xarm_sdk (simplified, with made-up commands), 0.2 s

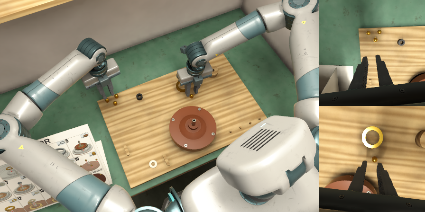R 528 -132 76, 0 0 -100, -9 -100 0, 27. L 607 199 177, 0 0 -100, 11 -99 0, 21. Base. Camera 21 214 1128, 42 -16 -89, -41 -91 -3
right.set_servo_cartesian([527.7, -131.9, 75.7, -179.7, -0.1, -4.9])
right.set_gripper_position(178)
left.set_servo_cartesian([607.0, 198.5, 177.5, 180.0, -0.2, 6.1])
left.set_gripper_position(139)
base.move(0.0, 0.0, 0.0)

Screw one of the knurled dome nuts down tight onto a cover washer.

right.set_servo_cartesian([533.1, -139.5, 65.5, -179.9, -0.4, -5.0])
left.set_servo_cartesian([607.1, 198.9, 177.5, 180.0, -0.2, 6.1])
base.move(0.0, -0.1, 0.0)
